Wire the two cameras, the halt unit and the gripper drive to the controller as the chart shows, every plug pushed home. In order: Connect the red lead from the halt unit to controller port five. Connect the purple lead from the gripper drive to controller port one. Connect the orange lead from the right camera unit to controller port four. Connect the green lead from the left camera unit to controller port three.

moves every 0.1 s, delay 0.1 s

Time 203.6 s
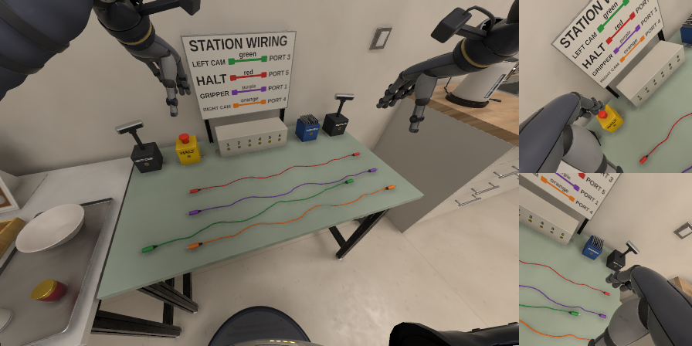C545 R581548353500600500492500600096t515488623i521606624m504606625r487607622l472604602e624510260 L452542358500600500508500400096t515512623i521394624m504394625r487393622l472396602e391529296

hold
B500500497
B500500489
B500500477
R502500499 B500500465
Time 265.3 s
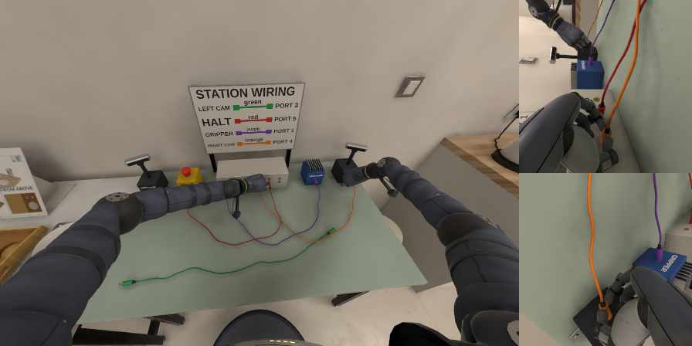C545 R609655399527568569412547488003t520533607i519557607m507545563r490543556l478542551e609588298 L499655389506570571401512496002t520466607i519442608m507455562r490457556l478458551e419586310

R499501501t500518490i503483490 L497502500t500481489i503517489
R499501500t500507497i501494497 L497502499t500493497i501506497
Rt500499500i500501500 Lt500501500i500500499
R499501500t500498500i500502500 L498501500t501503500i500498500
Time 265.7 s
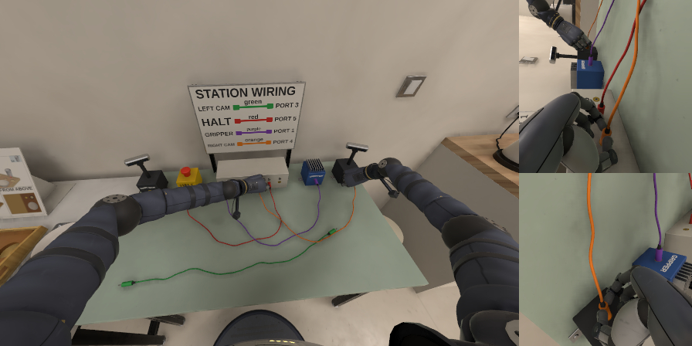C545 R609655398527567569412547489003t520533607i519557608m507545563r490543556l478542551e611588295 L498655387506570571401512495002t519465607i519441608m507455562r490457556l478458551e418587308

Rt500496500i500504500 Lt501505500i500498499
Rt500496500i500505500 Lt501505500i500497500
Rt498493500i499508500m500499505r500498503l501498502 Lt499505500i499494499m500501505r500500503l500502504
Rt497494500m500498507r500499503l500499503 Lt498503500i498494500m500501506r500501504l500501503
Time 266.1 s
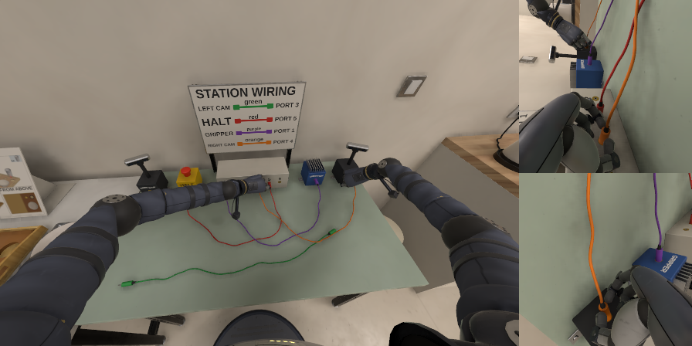C545 R608656398527567569412547489010t520529607i519562607m507545563r490543556l478542551e611588295 L498655387505570571401512495009t520470607i519437608m507455562r490457556l478458551e418587307

Rt498498499i499504500m500499508r500498506l501498506 Li499496500m500500506r500502507l501502506
Rm500500506r500499504l500499504 Li500499500m500500506r500501504l501500503
Rt499502500m500500504 Li500501500m500500506r500499504l500500503
Rm500500503r500500502l500500502 L500500500r500500502l500500502
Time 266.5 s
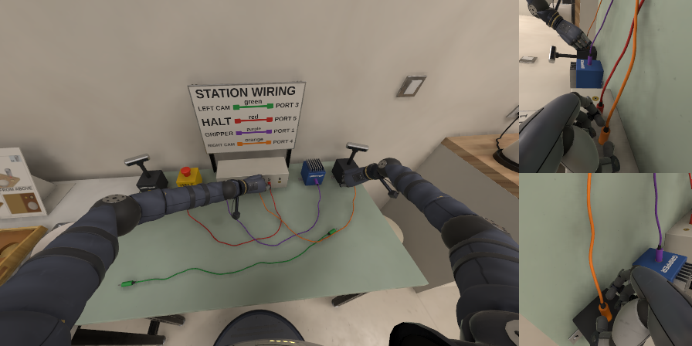C545 R609656398527567569412547489015t518525606i518567608m507544572r490541562l478539556e611588295 L498655387505570571401512495013t518473607i517433608m507456571r490459562l479460556e418587307

R500499500r500500502 L500499499r500500502
R500496498r500500502 L500495497
R501492495r500500502l501500502 L500489494r500501501l500500501
R501487492 L499483490r500501501
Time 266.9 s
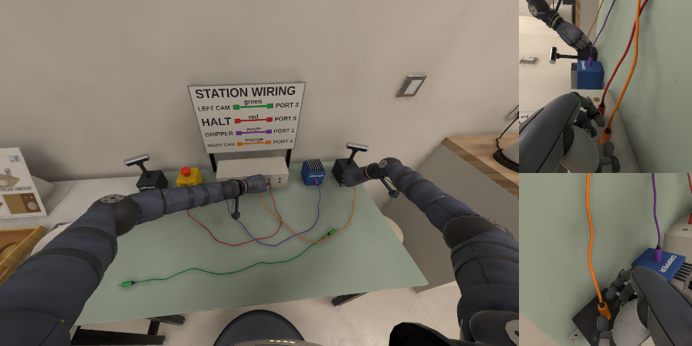C545 R609655397527567569412547489014t517526607i518567608m507544574r490541564l478539558e611588295 L498654386505570571401512495013t518473607i517434608m507456574r490459565l478460558e417586307

R500484490 L498480486500499500500
R499483488500502501500r500499501 L490483479499495500500r500500501l501501501
R496485485501504501500e518488483 L480488473499491500500
R491489482502507502500e519487480 L469494470499487500500
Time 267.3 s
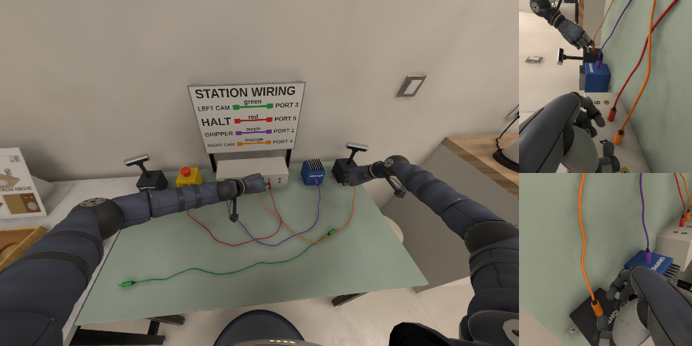C545 R608648393528567568412546491014t517526607i518567608m507544574r490540566l479539560e617585290 L495647379502571570401512490013t518473607i517434608m507456574r490460566l479461559e409586304

R486494478502510504500 L462497468499484501500
R484498477502512505500 L460500467499483501500
R484499477503512505500 L461501467499484501500
R485501477503512505500 L462502467499484501500
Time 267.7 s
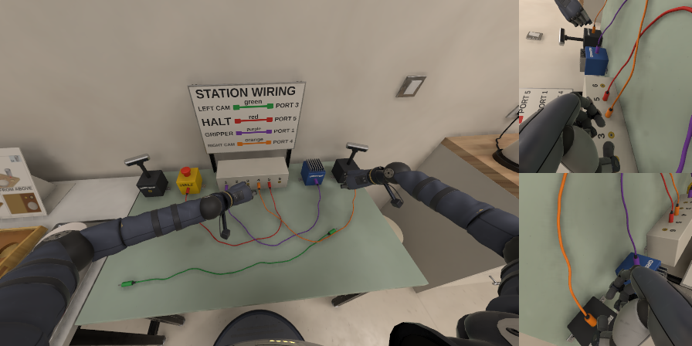C545 R603646384535567566409542506014t517526607i518567608m507544574r490540566l479539560e624580281 L479645366486572568406511468013t518473607i517434608m507456574r490460566l479461560e396595290

R485501478503512505500 L462501467499483501500e478507469
R484501479503512505500 L462501467498483501500
R484501479503513506500 L462501467498483501500i500499500
R485501478503513506500 L461502467498483501500
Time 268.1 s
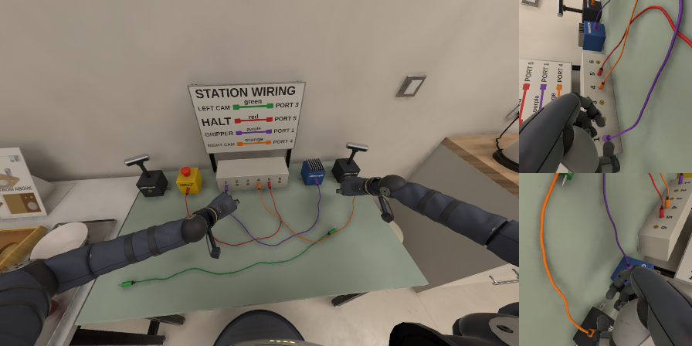C545 R597646374541566562409535523014t517526607i518567608m507544574r490540566l479539560e629577274 L462645351470573561416510447013t518473607i517434608m507456574r490460566l479461560e386599276

R484501478503512505500i499501500 L461502467499483501500
R484500478503512505500 L461502467499483501500
R484500479503513505500 L461502468498483501500t499501499
R485501479502513505500 L461502468498483501500
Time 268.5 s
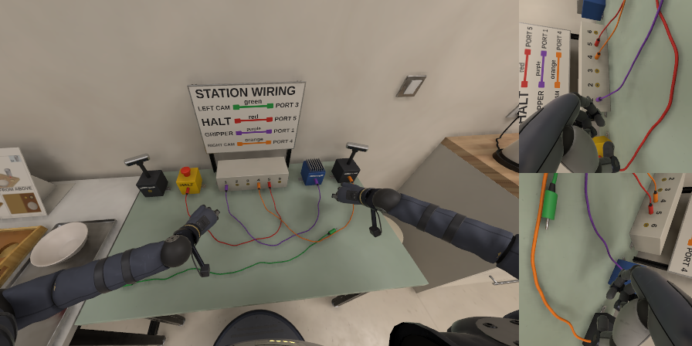C545 R590646365547567557413526541015t517526607i517568608m507544574r490540566l479539560e630578268 L445646337455574550432508428013t518473607i517433608m507456574r490460566l479461560e379598263

R485501479502513505500 L461502468498484501500e485487477
R485501479503513504500 L461502468498484501500e486485478
R485501479503513504500t500499500 L461502468499483501500i500499500e487484479
R485501479503512505500 L461502467499483501500
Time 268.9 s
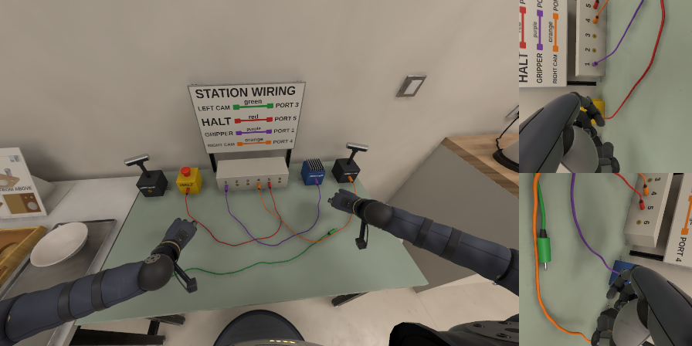C545 R584647356552569550420519558015t517526607i517568608m507544574r490540566l479539560e630582264 L428646323445575536451506413014t517474606i517433608m507456574r490460566l479461560e372593252

R484501479503512505500 L460501468498483502500
R485501479503513504500 L460501468498483502500
R485502480503513504500 L460501468498483501500t500501501
R486505480503512504500 L460502469498483501500
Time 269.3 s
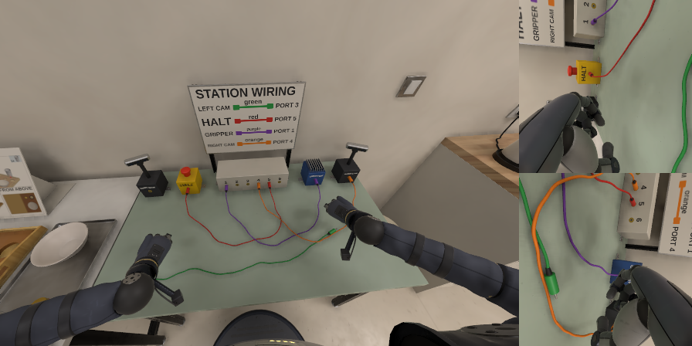C545 R578647346556570544431510572015t517525607i517568608m507544574r490540566l479539560e628588260 L411647308436575520473503404015t517474606i517432608m507456574r490460566l479461560e367585243

R486508481503512505500e490521494 L462505470498483501500
R487513482503512505500 L466512473499483501500
R489517484502512504500 L472518478499483501500
R491516488502509503500 L481519485498486501500
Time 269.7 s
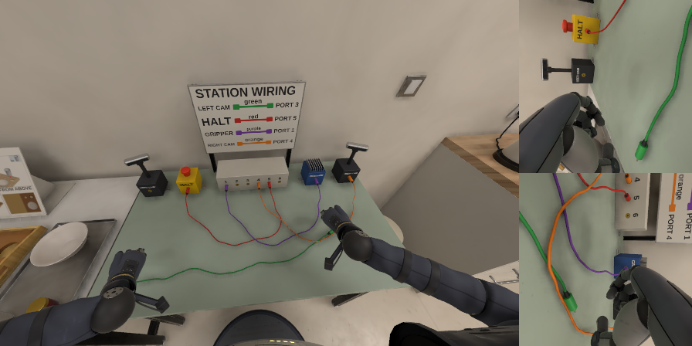C545 R572651338558573537445502583015t517525607i517568608m507544574r490540566l479539560e624597257 L395650296433574503498502400015t517474607i517432608m507456574r490460566l479461560e363576237

R494512493501506502500 L489516491498490501500
R497507496501503501500 L495510497
L499504499500498500500
hold
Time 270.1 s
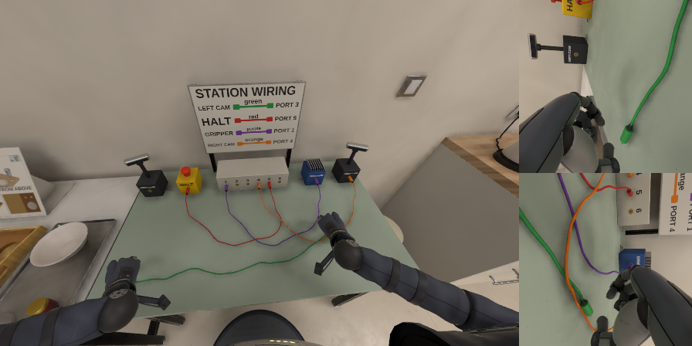C545 R570656335559574533451499587015t517525607i517568608m507544574r490540566l479539560e620604254 L391656292433574493510500401015t517474607i517432608m507456574r490460566l479461560e364579236

hold
hold
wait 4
R502509500 L503508499500498500500
R503518500t500501500i500499500 L505516497500495500500
